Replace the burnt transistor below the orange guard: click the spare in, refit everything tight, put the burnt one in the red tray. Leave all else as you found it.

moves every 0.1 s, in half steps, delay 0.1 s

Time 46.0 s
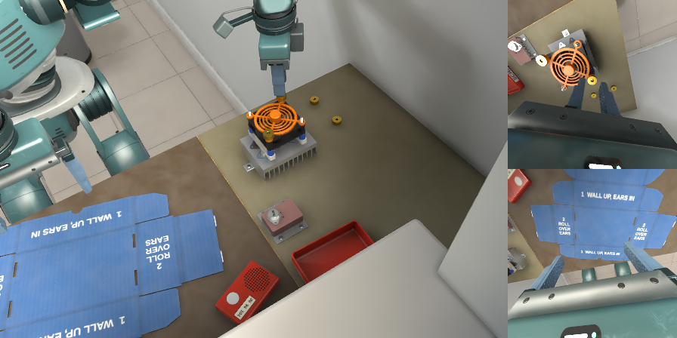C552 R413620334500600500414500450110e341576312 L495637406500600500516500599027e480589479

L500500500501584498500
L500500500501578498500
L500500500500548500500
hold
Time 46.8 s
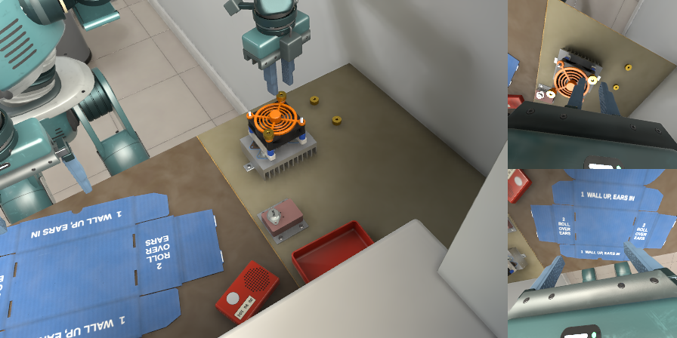C552 R413620334500600500414500450110e341576312 L495637406500600500575500566027e480589479

L502530501500498500500
L500524500500490500482
L500514500500454500500
L500504500500414500500
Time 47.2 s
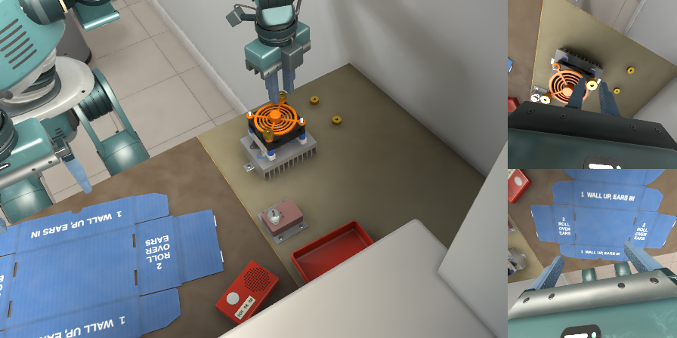C552 R413620334500600500414500450110e341576312 L495643406500600500573500568026e480589479

L500500500500396500500
L500500500500392500500
L500500500499392502500
L500500500499392502500
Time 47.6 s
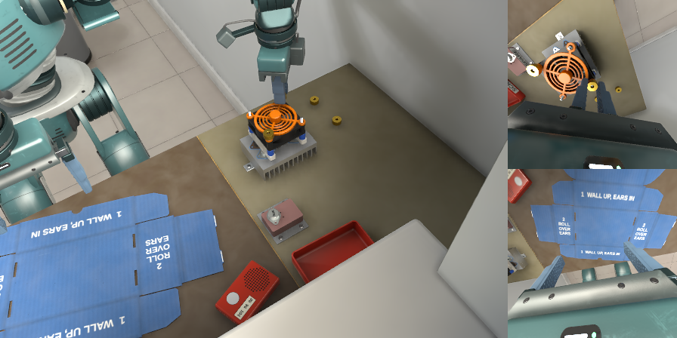C552 R413620334500600500414500450110e341576312 L495643406500600500510500600018e480589479

L500500500499394502500
L500500500499394502500
L500500500499392502500
L500500500499400502500
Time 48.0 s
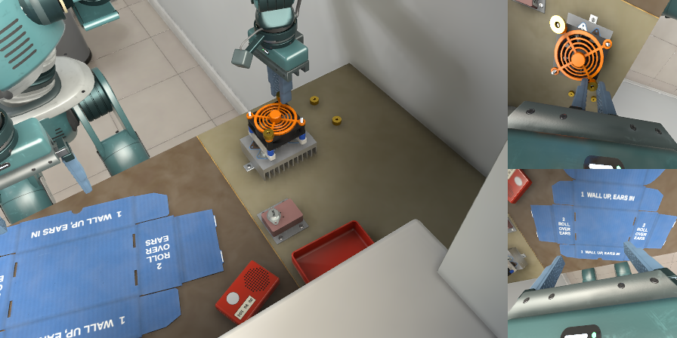C552 R413620334500600500414500450110e341576312 L495643406500600500433500574018e480589479

L500500500500438500500
hold
L500500500500496500500
hold
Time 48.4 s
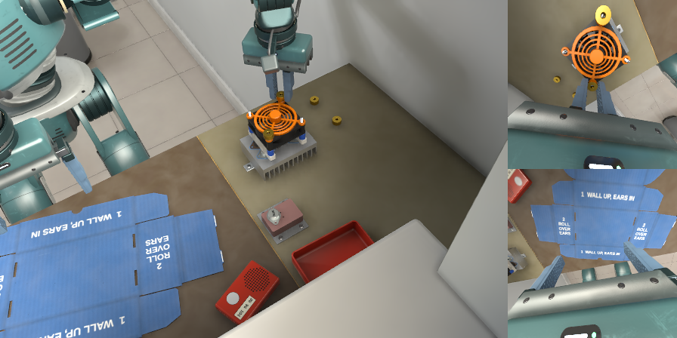C552 R413620334500600500414500450110e341576312 L495643406500600500406500535018e480588479

hold
L501500503500502500510
L500500504500502500508
L498500508
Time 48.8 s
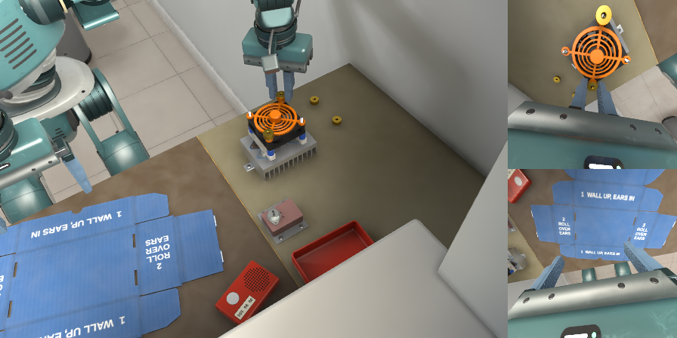C552 R413620334500600500414500450110e341576312 L495643406500600500406500535024e480588480

L497500510
L500500512
L503500511
L499500513
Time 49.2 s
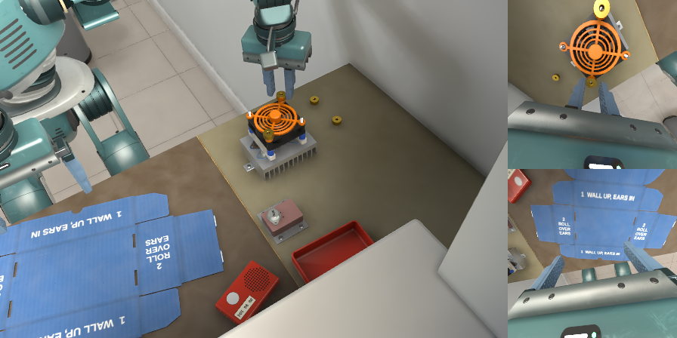C552 R413620334500600500414500450110e341576312 L495643408500600500406500535026e479587481

L496500514
L489500514e493502512
L480500514e491500511
L475500506
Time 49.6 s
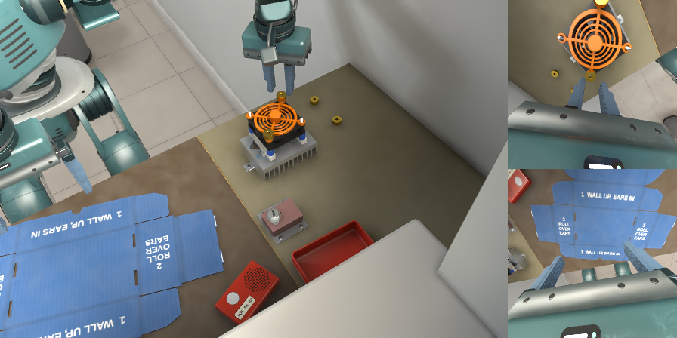C552 R413620334500600500414500450110e341576312 L495643410501600500406501535026e477586484

L476500502
L481498496
L484498488
L484498472499500502500
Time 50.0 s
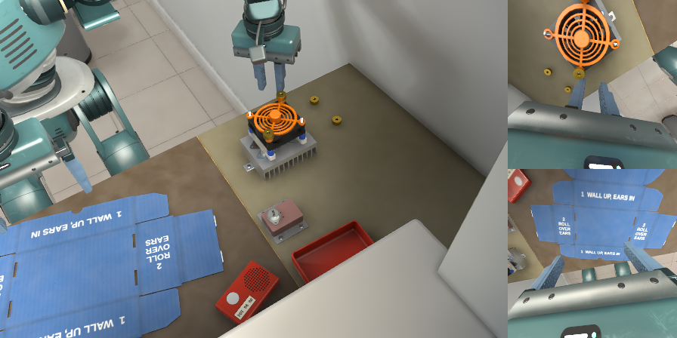C552 R413620335500600500414500450110e341576312 L490643412501600500406500535026e476585486

L484498457
L493500461
L504500474
L513500482
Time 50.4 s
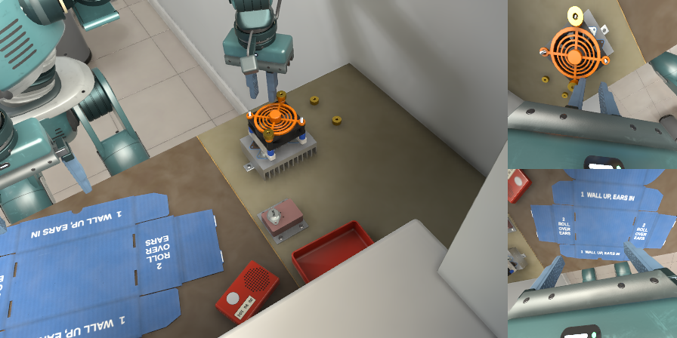C552 R413620334500600500414500450110e341576312 L486643406499600501406499535025e479588480

L522500487
L526500492
L525500497
L523500504
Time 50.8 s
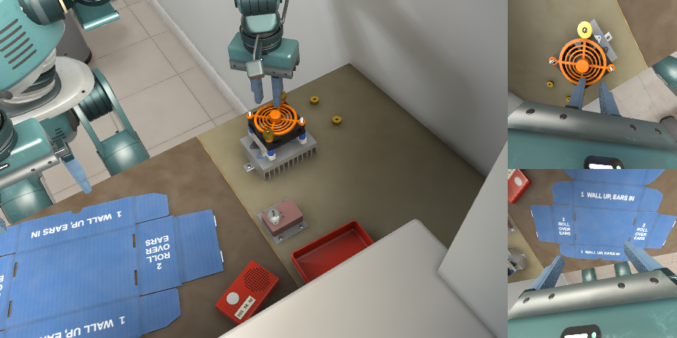C552 R413620334500600500414500450110e341576312 L489643403499600500406499535026e481590477

L518500513
L517500529
L515500542
L507500535
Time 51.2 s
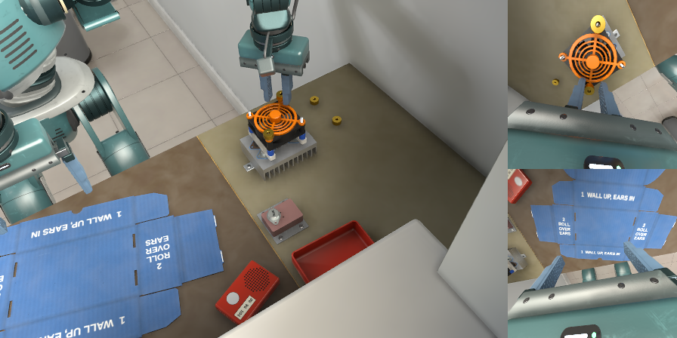C552 R413620334500600500414500450110e341576312 L494643405500600499406500535026e480589479

L498500522
L489500514
L481500512
L477500507
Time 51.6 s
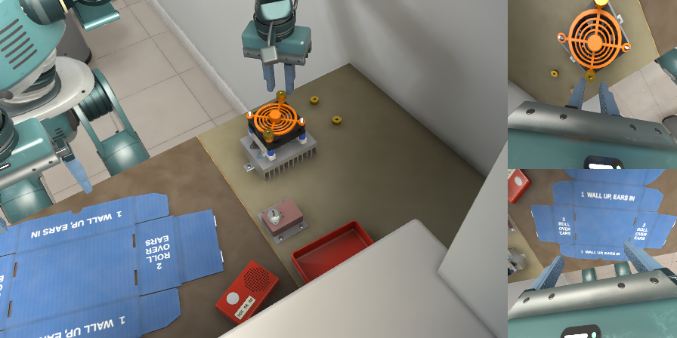C552 R413620334500600500414500450110e341576312 L494643411500600500406500534026e477586484

L477500503
L481500496
L484500488
L484500472
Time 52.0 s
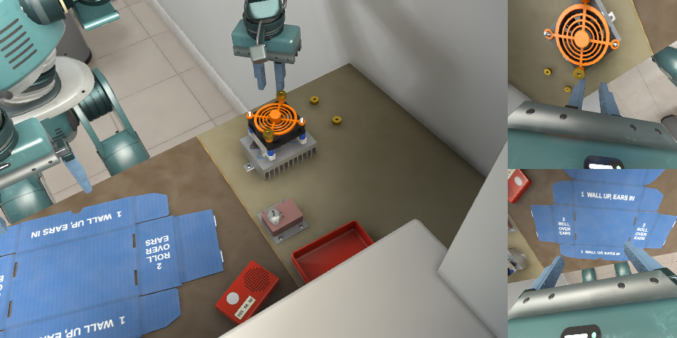C552 R413620335500600500414500450110e341576312 L490643412500600500406500534026e476585486

L487500460
L493500465
L498500476
L510500480
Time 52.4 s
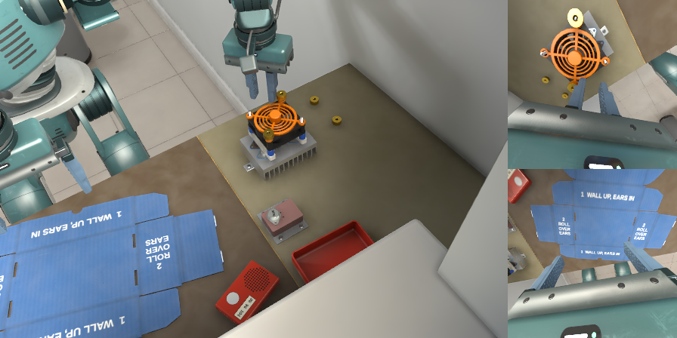C552 R413620334500600500414500450110e341576312 L486643406500600500406500535026e480588480

L519500484
L525498489
L525498497
L521500503
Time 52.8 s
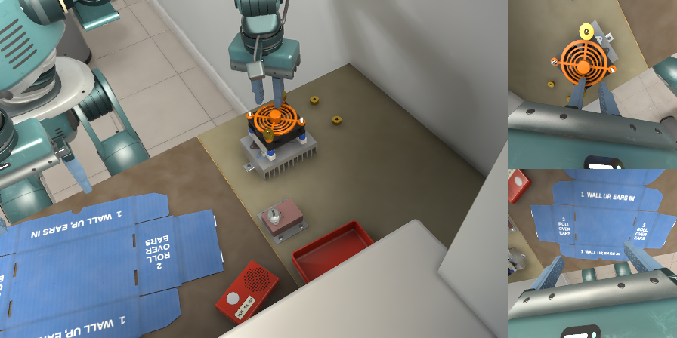C552 R413620334500600500414500450110e341576312 L490643402500600500406500535026e482590477

L517500510
L515500518
L512500519
L506500513
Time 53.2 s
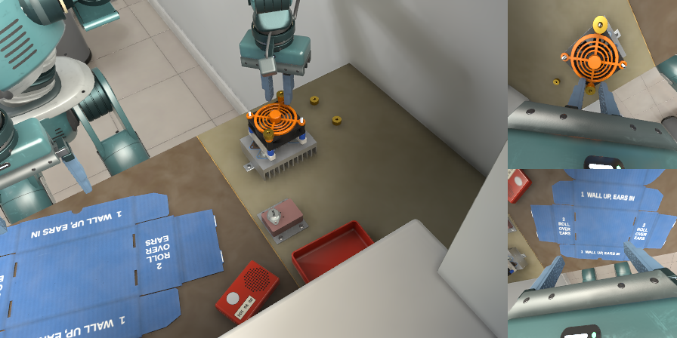C552 R413620334500600500414500450110e341576312 L494643404500600500406500535026e481590478

hold
hold
L500500500500500500490
hold
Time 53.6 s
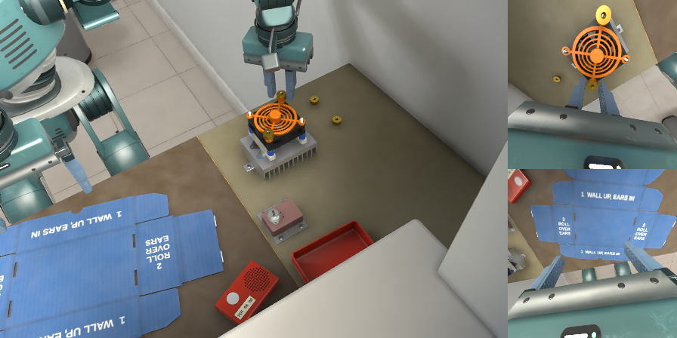C552 R413620334500600500414500450110e341576312 L495643406500600500406500535026e480589479

hold
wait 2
L500498500
L500496500
L500496500
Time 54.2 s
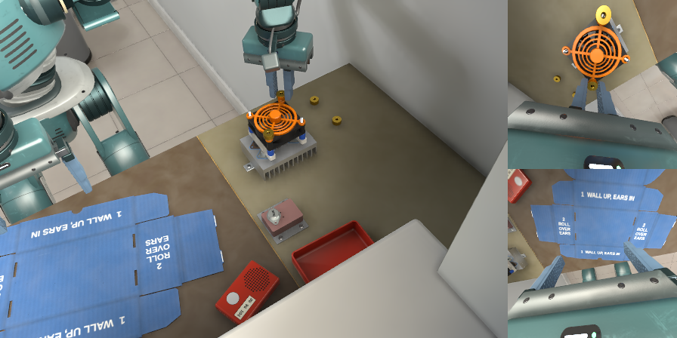C552 R413620334500600500414500450110e341576312 L495642406500600500406500535019e480589479

hold
hold
L500490500
L502480501500502500500
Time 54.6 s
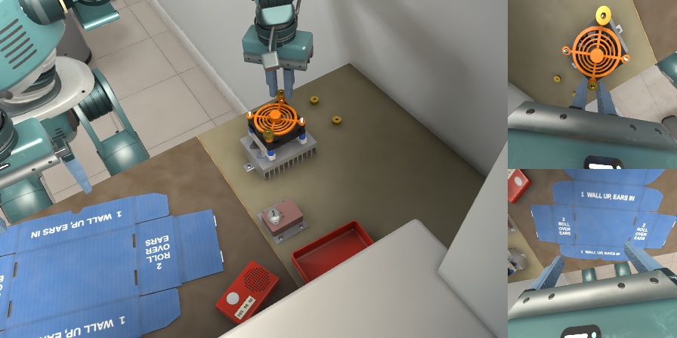C552 R413620334500600500414500450110e341576312 L495642406500600500406500535019e480589479

L509478505500516500500
L521480512500530500500
L545488527501538498500
L563498538501542498500
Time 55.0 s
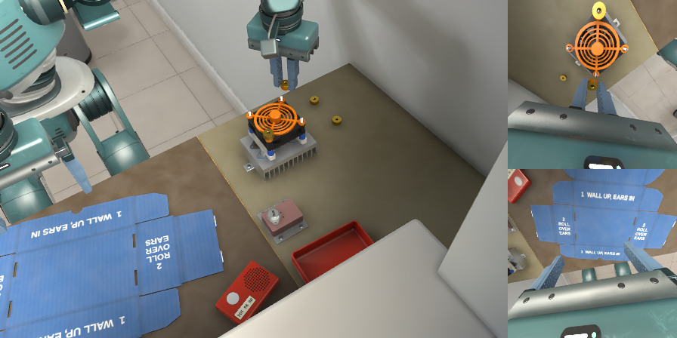C552 R413620334500600500414500450110e341576312 L498637408500600500413500549019e480588480

L574510544500544500500
L572524543500544500500
L557548534501544498500
L536572522501542498500
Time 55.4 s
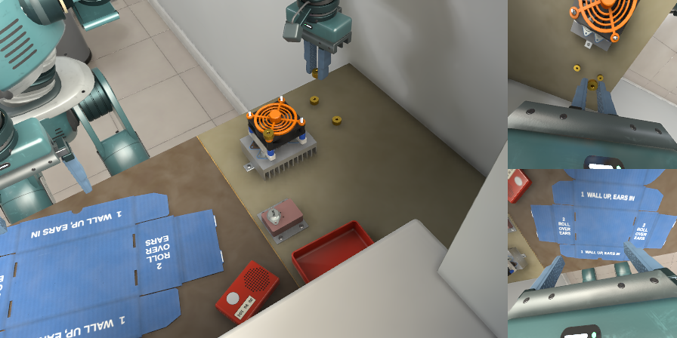C552 R413620335500600500414500450110e341576312 L514641417500600500434500575019e478586483

L517588510501528498500
L506592501501514498500
L501580498
L500562500
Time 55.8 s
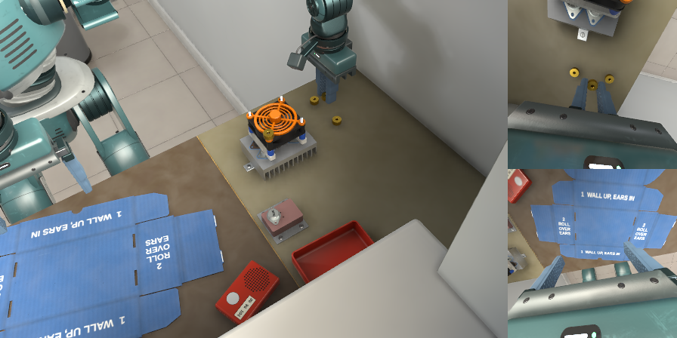C552 R413620334500600500414500450110e341576312 L517660419500600501449499586019e479587481

L500540500
L498522499
L500508500
hold
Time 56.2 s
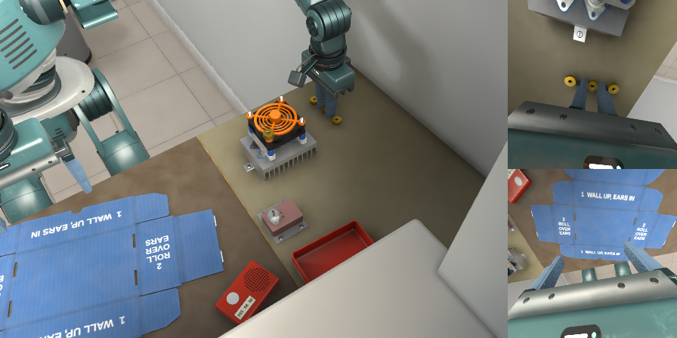C552 R413620334500600500414500450110e341576312 L517668419500600501448499586019e480589480

hold
L500502500
L500500500499500502508
hold
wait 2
